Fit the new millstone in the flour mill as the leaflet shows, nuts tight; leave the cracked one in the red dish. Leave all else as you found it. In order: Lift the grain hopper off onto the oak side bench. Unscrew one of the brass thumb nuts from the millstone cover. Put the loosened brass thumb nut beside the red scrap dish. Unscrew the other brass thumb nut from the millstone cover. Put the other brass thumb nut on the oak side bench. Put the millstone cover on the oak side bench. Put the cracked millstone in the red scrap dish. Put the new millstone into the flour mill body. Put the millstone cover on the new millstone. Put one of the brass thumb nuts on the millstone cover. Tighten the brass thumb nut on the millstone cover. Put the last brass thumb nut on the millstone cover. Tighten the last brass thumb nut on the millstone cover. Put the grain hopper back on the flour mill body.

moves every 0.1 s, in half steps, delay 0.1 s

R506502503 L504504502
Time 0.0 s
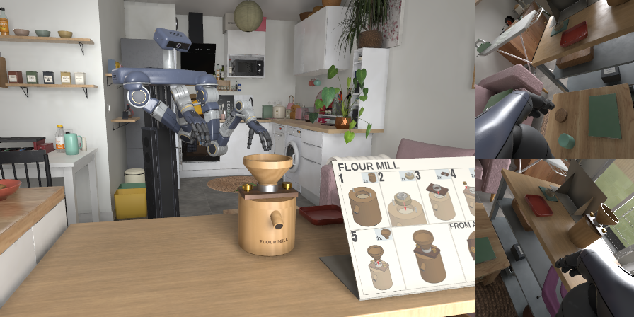C508 R461539599501600497568497427096t515488623i521606624m504606625r487607622l472604602e443537681 L527553659501600497432503573096t515512623i521394624m504394625r487393622l472396602e479564716

R500498500 L502498500
R506484505e521472466 L506484505e506478484
R511468507e520456466 L510470505e503460486
R510458503e524444464 L508460501e506452484
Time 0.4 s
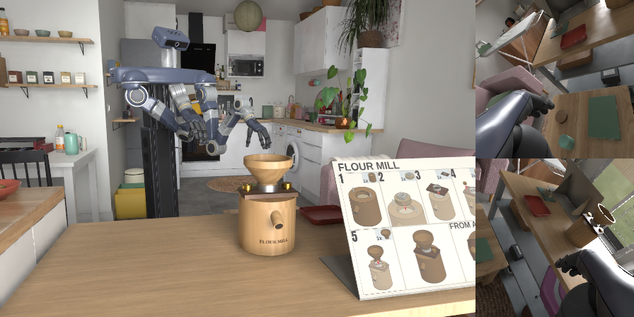C508 R461534600501600497568497427096t515488623i521606624m504606625r487607622l472604602e443533681 L526548659501600497432503573096t515512623i521394624m504394625r487393622l472396602e479560715

R504456498e528442461 L506458499e510452479
R504460496e526446460 L504460496e508454481
R504470496e520452466 L504470496e501456488
R504486496e515464469 L504486496e495468493
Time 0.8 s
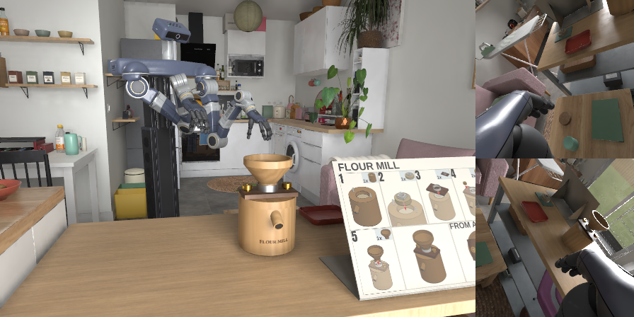C508 R461525600501600497568497427096t515488623i521606624m504606625r487607622l472604602e444523681 L527538659501600497432503573096t515512623i521394624m504394625r487393622l472396602e480551715

R506500499
hold
hold
hold
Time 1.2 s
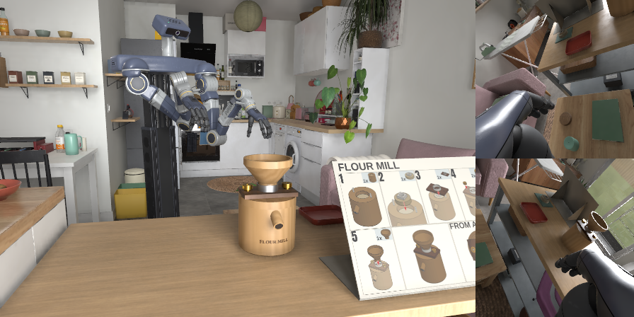C508 R461524600501600497568497427096t515488623i521606624m504606625r487607622l472604602e444522681 L527538659501600497432503573096t515512623i521394624m504394625r487393622l472396602e479549716

hold
B501500499
B505500492
B509499482
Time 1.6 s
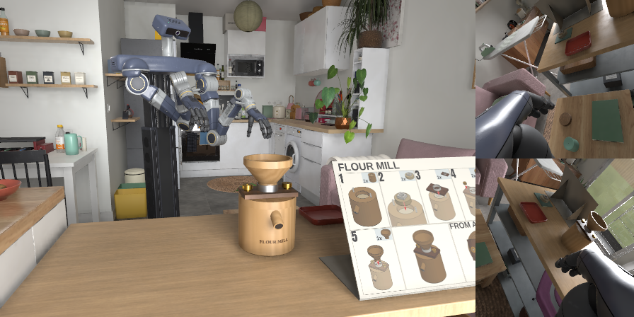C508 R460524599501600497567497426096t515488623i521606624m504606625r487607622l472604602e444522680 L527537657501600497433503574096t515512623i521394624m504394625r487393622l472396602e480549714

B514497471
B518496460
B522495450
B524493442
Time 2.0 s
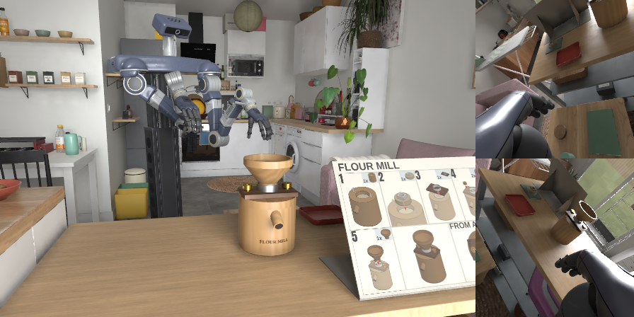C508 R452524586501600498558497419096t515488623i521606624m504606625r487607622l472604602e445522671 L525538637501600498441503581096t515512623i521394624m504394625r487393622l472396602e485549701

B526491434
B528490427
B531489423
R504504504 B532489421
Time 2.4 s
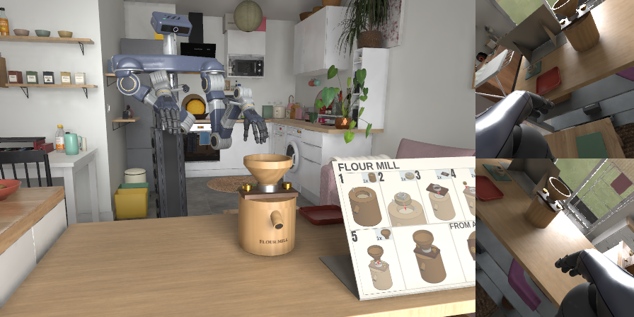C508 R429524568500600497537497407096t515488623i521606624m504606625r487607622l472604602e443522655 L512537600500600497463503593096t515512623i521394624m504394625r487393622l472396602e488549675

L504506500 B533490420
B534491421
L506506503 B533491423
B532492425
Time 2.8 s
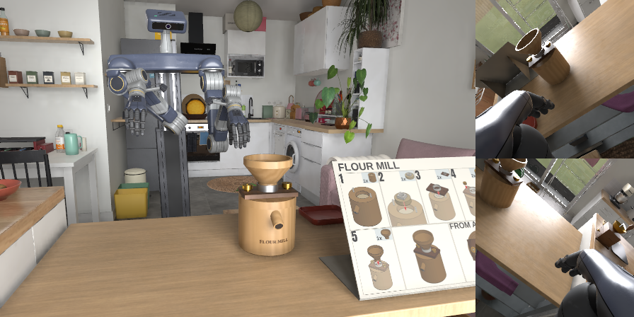C508 R405524556500600497517497401096t515488623i521606624m504606625r487607622l472604602e436522637 L493538570500600497483503598096t515512623i521394624m504394625r487393622l472396602e484549645

B530493429
B528494435
B525495442
B522495450
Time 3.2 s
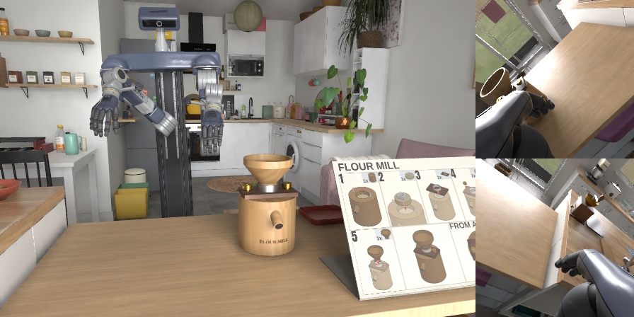C508 R381524550499600497497497400096t515488623i521606624m504606625r487607622l472604602e427522623 L469538546499600498503503600096t515512623i521394624m504394625r487393622l472396602e476549621

B518496459
R506504501 B514497468
B509498478
B505499488
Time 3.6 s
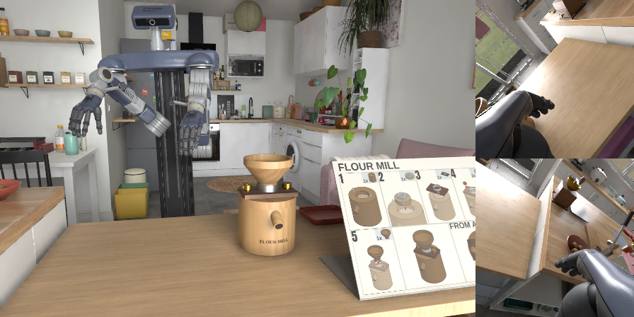C508 R368524548499600497486497401096t515488623i521606624m504606625r487607622l472604602e422522616 L456538535499600498513502599096t515512623i521394624m504394625r487393622l472396602e470549610

hold
hold
hold
hold
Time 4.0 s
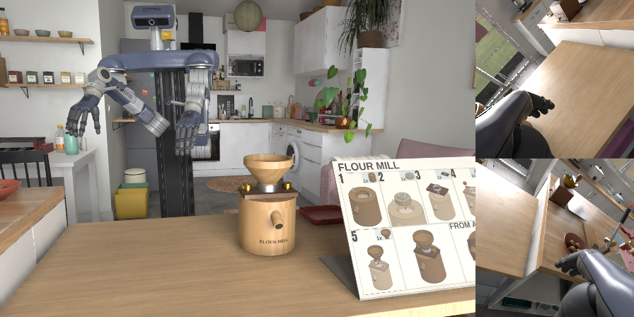C508 R368524549499600497486497401096t515488623i521606624m504606625r487607622l472604602e421522616 L455538535499600497514503599096t515512623i521394624m504394625r487393622l472396602e470549609

hold
hold
hold
hold
R506502501500500500500 L506502503500500500500 B503502500
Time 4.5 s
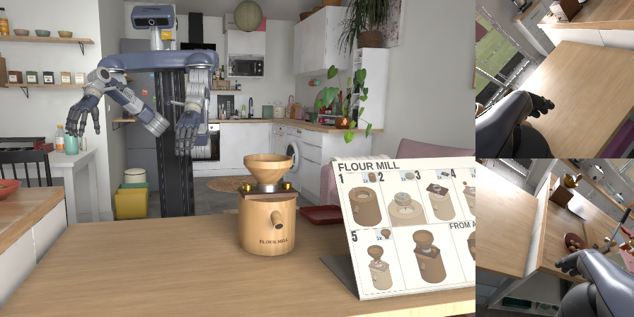C508 R367524549499600497486497401096t515488623i521606624m504606625r487607622l472604602e421522616 L455538535499600497514503599096t515512623i521394624m504394625r487393622l472396602e470549609

R506502501 B511506498
B522512496
B533518495
B542524494
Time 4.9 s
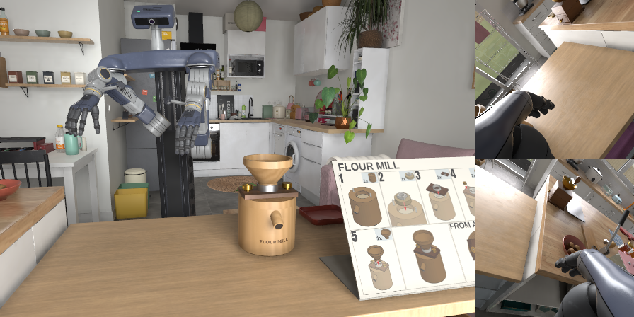C508 R369523543499600496485496401096t515488623i521606624m504606625r487607622l472604602e424522607 L457537529499600496514504599096t515512623i521394624m504394625r487393622l472396602e473549599

L507510489 B548527493
B551529492
B551529492
B549527493
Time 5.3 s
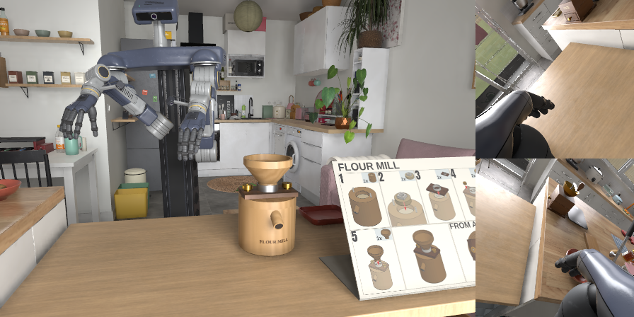C508 R376524520499600497483496402096t515488623i521606624m504606625r487607622l472604602e432522583 L463538504499600497516503599096t515512623i521394624m504394625r487393622l472396602e481549574

B544524494
B536520494
B525514496
B514508498
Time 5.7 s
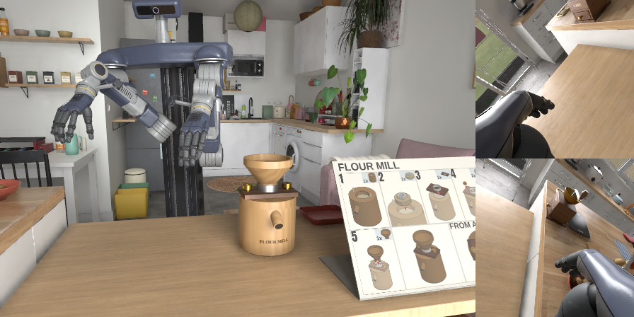C508 R381524500499600497481497402096t515488623i521606624m504606625r487607622l472604602e437522566 L467538482499600497518503598096t515512623i521394624m504394625r487393622l472396602e486549556

hold
hold
hold
hold
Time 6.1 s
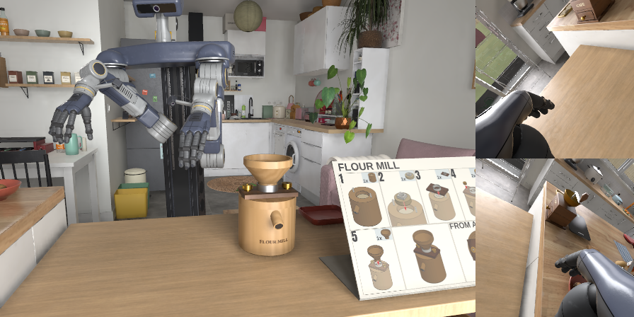C508 R381524501499600496481496402096t515488623i521606624m504606625r487607622l472604602e438522564 L467537483499600497519503598096t515512623i521394624m504394625r487393622l472396602e486549555

hold
hold
hold
hold
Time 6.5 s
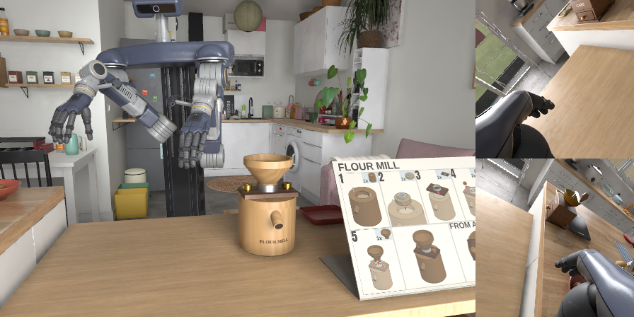C508 R381524500499600497481497402096t515488623i521606624m504606625r487607622l472604602e438522564 L468537482499600497518503598096t515512623i521394624m504394625r487393622l472396602e486549555

hold
hold
R506502501500500500500 L506502501500500500500
Li501500500r500507501l500501500
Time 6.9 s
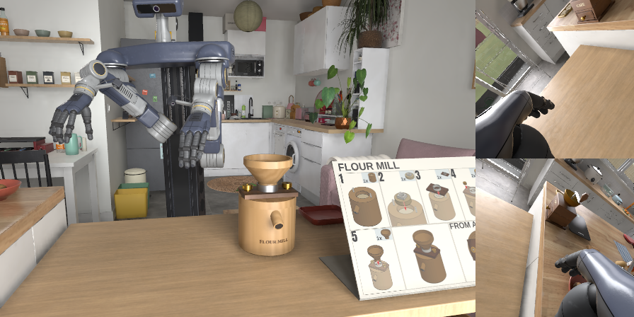C508 R381524500499600496481496402096t515488623i521606624m504606625r487607622l472604602e438522565 L468537482499600497518503598096t515512623i521394624m504394625r487393622l472396602e486549555

Li502500500m501500500r500533498l502518507
Lm502500500r502561474l505549500
Li502500500r502554453l507562474
L504506498r504529452l505543454
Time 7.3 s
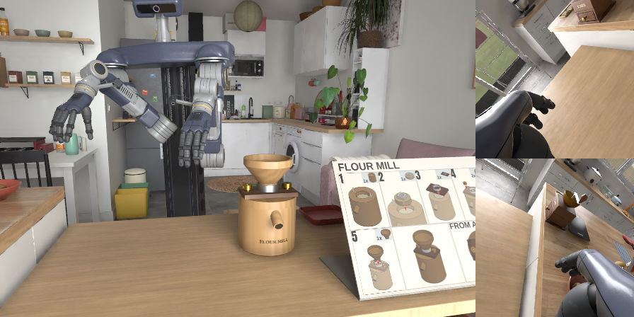C508 R381524500499600496481496402096t515488623i521606624m504606625r487607622l472604602e438522565 L468537482499600496518504598096t515512623i523394624m506394625r489454596l475447601e486549555

Ll503514462
Lr500501492l501500481
Lr500500495l501499493
L510502499500498500500t500493501i500510501m500508500
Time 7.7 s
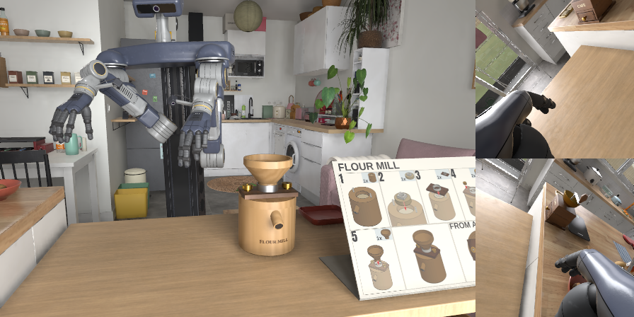C508 R381524500499600496481496402096t515488623i521606624m504606625r487607622l472604602e438522565 L468537482499600496518504598096t515512623i524395624m506394625r490460570l479461562e486549555

L524496496498492500500t500488501i500515501m500512500
L539490496498484500500t500488501i500513500m500512500
L549484497496476498500t500487500i500511500m500512500
L553482497494470497500t500487500i500512500m500512500
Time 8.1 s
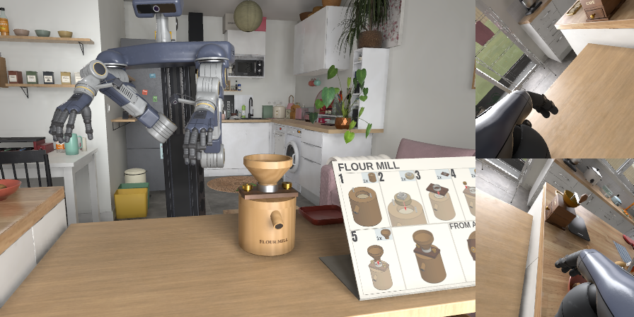C508 R381524500499600496481496402096t515488623i521606624m504606625r487607622l472604602e438522565 L473534482500600494509506599077t515500624i524410625m506406625r490460566l479461560e486549555

L550484499492466497500t500487500i500512500m500512500
L548484501492464495500t500488500i500512500m500512500
L544486502492466495500t500489500i500512500m500512500
L544490504492466495500t500491500i500505500m500512500
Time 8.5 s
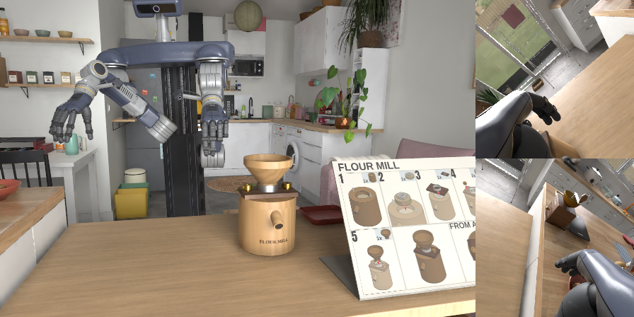C508 R381524500499600496481496402096t515488623i521606624m504606625r487607622l472604602e438522565 L483529482505599487483513598046t515484624i524425625m506422625r490460566l479461560e486549554

L544492506494466497500t500491500i500506500m500505500
L544490506494466497500t500497500i500503500m500505500
L544490504494466495500t500497500
L546492505492466495500t501491498i499505499m500506498r500500499l500500499
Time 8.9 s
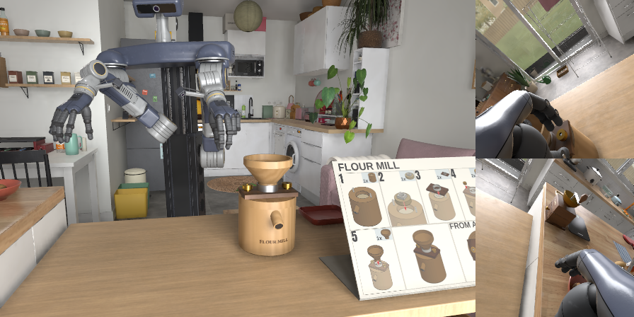C508 R381524500499600496481496402096t515488623i521606624m504606625r487607622l472604602e438522565 L492526484511598483458520588029t515476624i524432626m506431625r490460566l479461560e486549554

L548492505492466495500t500498500i500501500m500501500l500501500
L550492507494468497500i500499500
L552496507494470497500l500500501
L548506505496474496500
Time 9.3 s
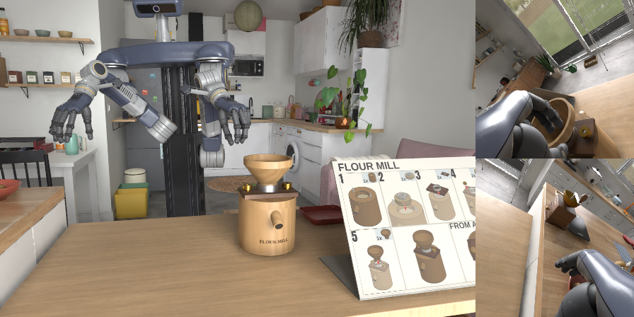C508 R381524500499600496481496402096t515488623i521606624m504606625r487607622l472604602e438522565 L502522486517596480437526573024t515473624i524433625m506433625r490460566l479461559e486549554

L534522501498482496500
L520526500498490498500
L510518499500496500500
hold
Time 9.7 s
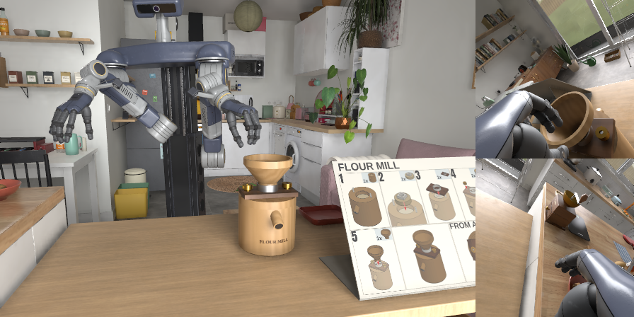C508 R381524500499600496481496402096t515488623i521606624m504606625r487607622l472604602e438522565 L508525487521595479429530564026t515474624i524433625m506433625r490460566l479461560e487550558

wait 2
L504506496
L506508497
hold
L508508497
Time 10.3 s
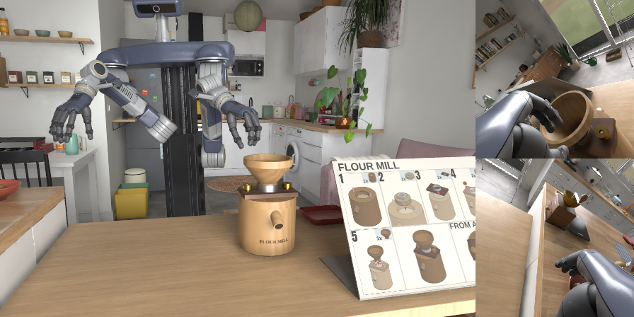C508 R381524500499600496481496402096t515488623i521606624m504606625r487607622l472604602e438522565 L508525487521596480429529564026t515474624i524433625m506433625r490460566l479461560e487550558

hold
hold
L507522491t500497500i500502500m500503500
L509538487504500498500t500494500i500505500m500505500
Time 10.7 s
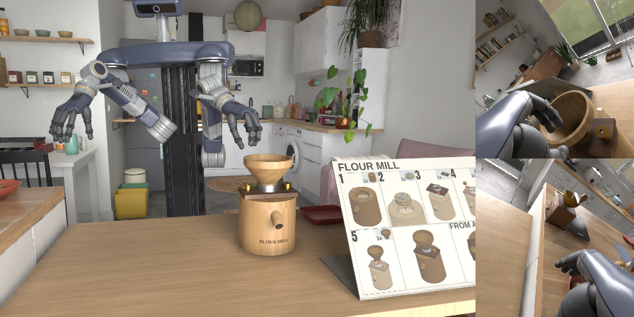C508 R381524500499600496481496402096t515488623i521606624m504606625r487607622l472604602e438522565 L508528486521596480429529564023t515472624i524434625m506434625r490460566l479461560e487550560

L512540485m500505500
L510534485t500495500i500505500m500505500
L509530489t500495500i500505500m500505500
L509526493i500505500m500505500
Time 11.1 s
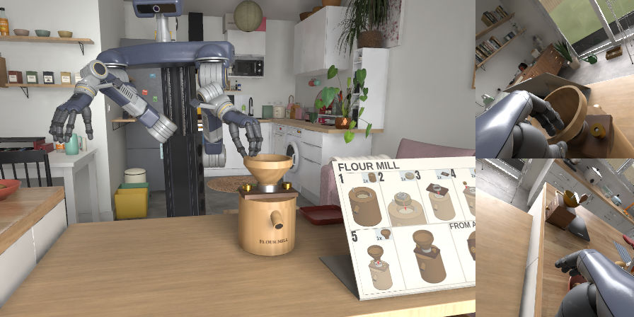C508 R381524500499600496481496402096t515488623i521606624m504606625r487607622l472604602e438522565 L509534484522596481429529564011t515466625i524439625m506440626r490460566l479461560e487551564

L506516497t500495500i500505500m500505500
Lt500495500i500505500m500505500
Lt500495500i500505500m500506500
Lt500500499i500506500m500501500
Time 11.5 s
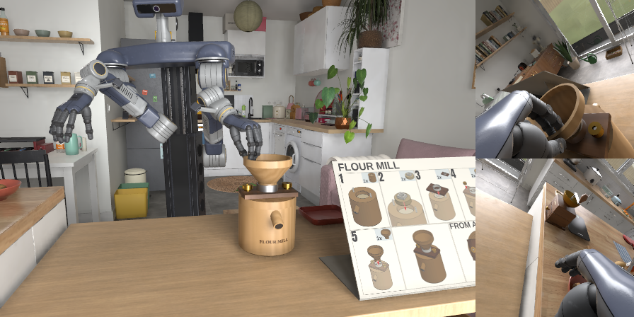C508 R381524500499600496481496402096t515488623i521606624m504606625r487607622l472604602e438522565 L509535484522596481428529564003t515463625i524445626m506445626r490460566l479461560e487551565

Lt500495498i499502499m500502498l500500499
Lt501490496i499503498m500504497r500499498l500500498
Lt501485495i498503497m500506496r500500497l501500497
Lt501487496i499505498m500506497r500500497
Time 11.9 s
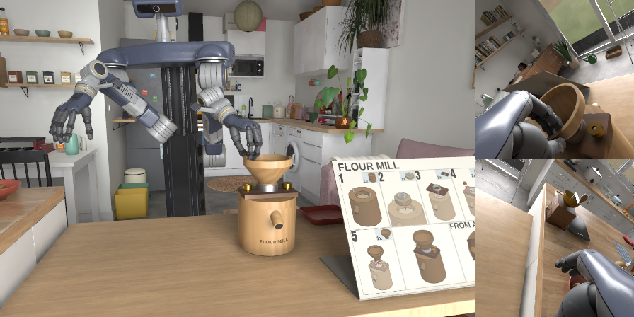C508 R381524500499600496481496402096t515488623i521606624m504606625r487607622l472604602e438522565 L509535484522596481428529564001t515461624i524445625m506445626r490460564l479461558e487551565

L506492497r500500497l501499497
L507478495i499506498r500500497
L509470493m499507497r500500497l500500498
L509468493r500500497l500500498
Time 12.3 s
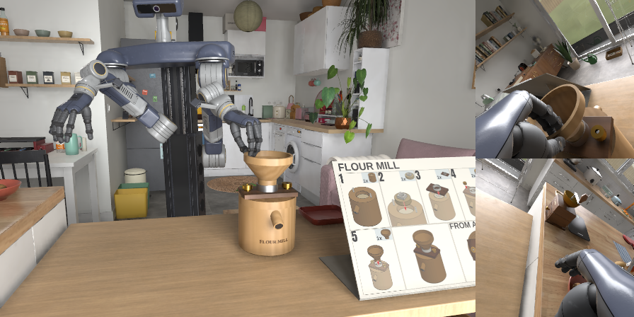C508 R381524500499600496481496402096t515488623i521606624m504606625r487607622l472604602e438522565 L510530483522596481429529564001t515461624i524445626m507445626r490460560l479460555e487550560

L503466486502504500500
L498466476502506500500r500499497l500499498
L486482454500508500500
L470502435500510498500
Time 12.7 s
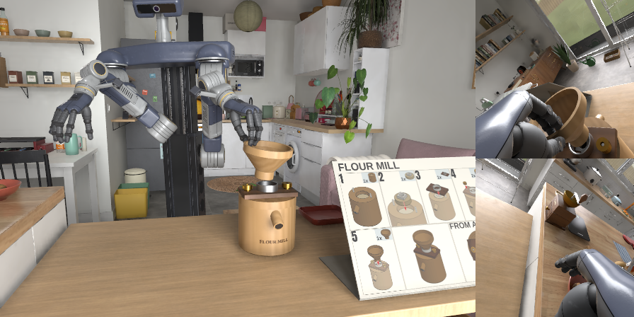C508 R381524500499600496481496402096t515488623i521606624m504606625r487607622l472604602e438522565 L508523478521596480431529566001t515461624i524445626m506445626r490459557l478459552e486548549

L457526425500514498500r500499499l500499499
L453548427500518500500
L454568435500522500500
L459582444500522500500t501489497r499499499
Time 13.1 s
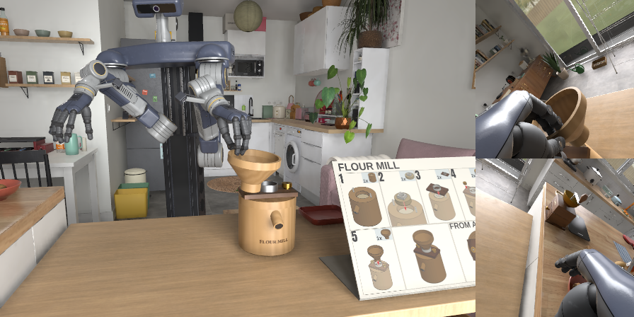C508 R381524500499600496481496402096t515488623i521606624m504606625r487607622l472604602e438522565 L498532462519596478439529574001t515461624i524445626m506445626r490458556l478458552e485547548

L465594450500522500500
L468598455500522500500
L472600459500520500500
L474600463498518500500
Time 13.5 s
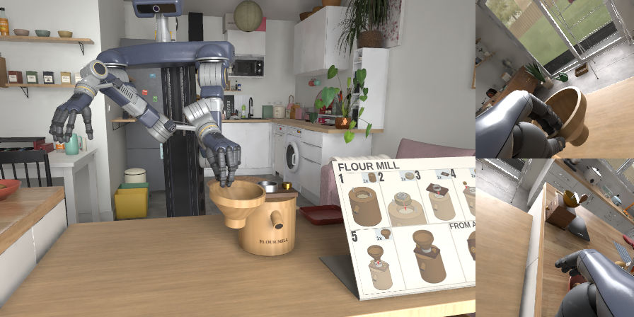C508 R381524500499600496481496402096t515488623i521606624m504606625r487607622l472604602e438522565 L490552452516596476451529582001t515461625i524445626m506444626r490458556l478458551e486549555

L481594472498516500500
L488584481500512502500
L495564489500508502500
L500546496
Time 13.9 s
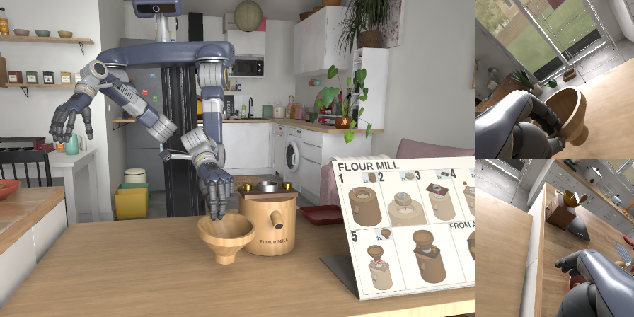C508 R381524500499600496481496402096t515488623i521606624m504606625r487607622l472604602e438522565 L487569447513596474458529586001t515461625i524445626m506444626r490458556l478458551e486550558

L502534500
L502530504
L499524508
L499518510
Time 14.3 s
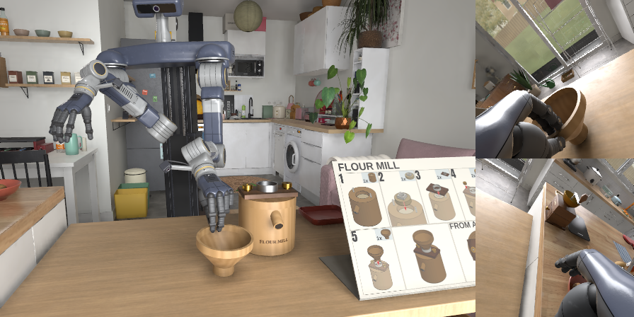C508 R381524500499600496481496402096t515488623i521606624m504606625r487607622l472604602e438522565 L486575448513596474458529586001t515461625i524445626m506445626r490458556l478458551e487550561

hold
hold
hold
L504506500t501492497i499504498m500506497
Lt500497499i500501499m500502499
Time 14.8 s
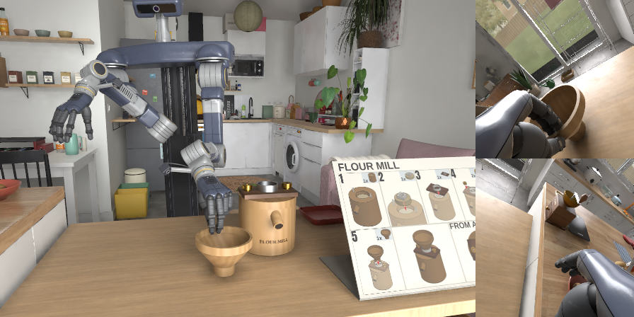C508 R381524500499600496481496402096t515488623i521606624m504606625r487607622l472604602e438522565 L486575449513596473458529586001t515461625i524445625m506445626r490458556l478458551e487550562

Lt500501500i500499500m500499500
Lt500502500i500498500m500498500
Lt500503500i500497500m500497500
Lt500504500i500495500m500496500
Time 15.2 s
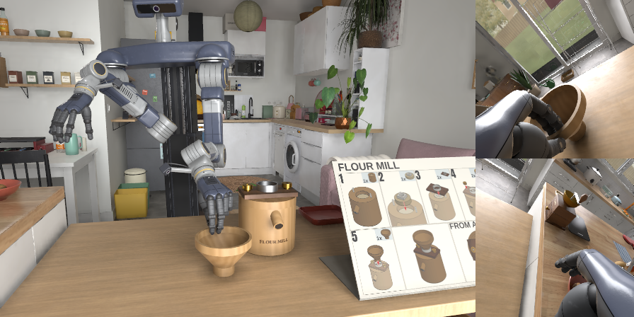C508 R381524500499600496481496402096t515488623i521606624m504606625r487607622l472604602e438522565 L486575449513596473458530586005t515463625i524443625m507443626r490458556l478458551e487550562

L502504498t500511500i500489501m500490500r500500503l500501502
Lt500509500i500491500m500491499r500501504l501503503
Li500495500m500494499r500502507l501502505
Lr500500504
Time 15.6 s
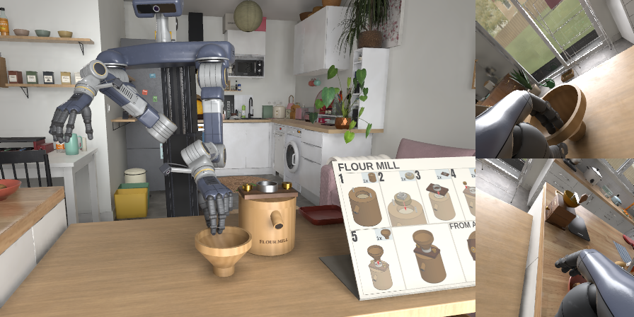C508 R381524500499600496481496402096t515488623i521606624m504606625r487607622l472604602e438522565 L486575449513596474458529586025t515473625i524433625m507433625r490459560l478461555e487550561

Lr500500504
Ll500500502
L502502500r500500502
L500486504r500500502l500500502
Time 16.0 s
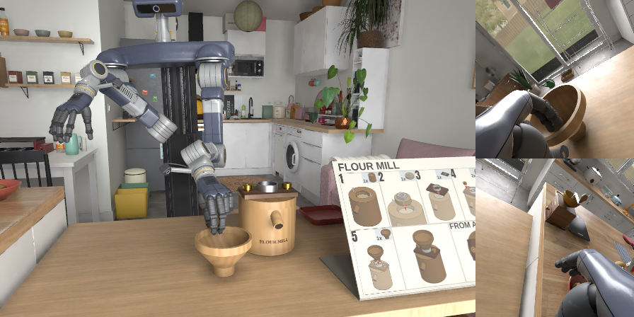C508 R381524500499600496481496402096t515488623i521606624m504606625r487607622l472604602e438522565 L486575449513596473458530586026t515474625i524433625m507432625r490459564l478461558e487550561

L497470510
L499464512r500501501l501500501
L499466510
L500482504
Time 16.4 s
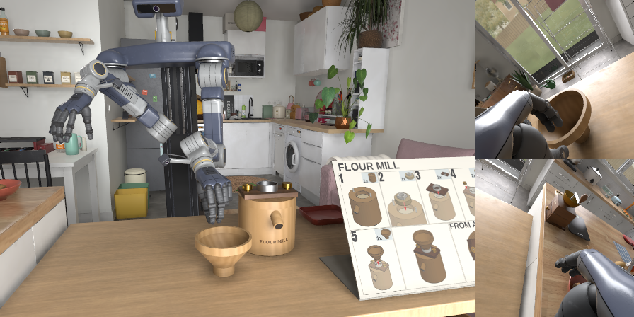C508 R381524500499600496481496402096t515488623i521606624m504606625r487607622l472604602e438522565 L485567451513596473458530586026t515474625i524433625m507432625r490460566l479461559e487550562

L502498500
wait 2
Lt500501500i500498500m500501500
Lt500509501i499488502m499508496
Lt500523502i497475502m498521477
